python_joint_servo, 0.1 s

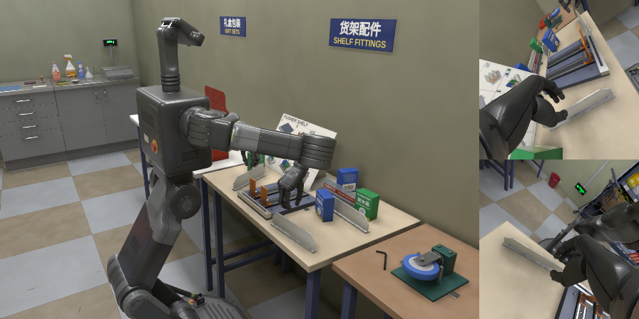R joints 81 48 -101 102 105 -94 -130, 331 -242 120, 8 1 -100, -99 -7 -8, 25, tips 15 27 124, 23 67 126, 6 67 126, -10 40 66, -21 39 60. L joints 56 61 -75 99 101 -46 -48, 423 215 99, 2 -6 -100, -31 95 -6, 22, tips 15 -28 124, 24 -65 125, 6 -65 125, -10 -40 66, -22 -39 60. Torso joints 375. Base. Camera -423 -1198 786, 45 81 -37, 87 -49 -2
right.servo_j([1.407, 0.836, -1.768, 1.788, 1.826, -1.637, -2.272])
right.gripper.move(0.025)
right.move_thumb(0.015, 0.027, 0.124)
right.move_index(0.023, 0.067, 0.126)
right.move_middle(0.006, 0.067, 0.126)
right.move_ring(-0.010, 0.040, 0.066)
right.move_little(-0.021, 0.039, 0.060)
left.servo_j([0.969, 1.059, -1.309, 1.734, 1.765, -0.804, -0.844])
left.gripper.move(0.022)
left.move_thumb(0.015, -0.028, 0.124)
left.move_index(0.024, -0.065, 0.125)
left.move_middle(0.006, -0.065, 0.125)
left.move_ring(-0.010, -0.040, 0.066)
left.move_little(-0.022, -0.039, 0.060)
torso.move(0.375)
base.move(0.000, 0.000, 0.000)

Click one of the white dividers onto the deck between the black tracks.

right.servo_j([1.399, 0.912, -1.779, 1.833, 1.795, -1.637, -2.310])
right.move_thumb(0.015, 0.026, 0.125)
right.move_ring(-0.010, 0.040, 0.065)
right.move_little(-0.021, 0.039, 0.059)
left.servo_j([0.970, 1.057, -1.309, 1.732, 1.765, -0.805, -0.844])
left.gripper.move(0.023)
left.move_index(0.024, -0.066, 0.125)
left.move_middle(0.006, -0.066, 0.125)
left.move_ring(-0.010, -0.040, 0.065)
left.move_little(-0.021, -0.039, 0.059)
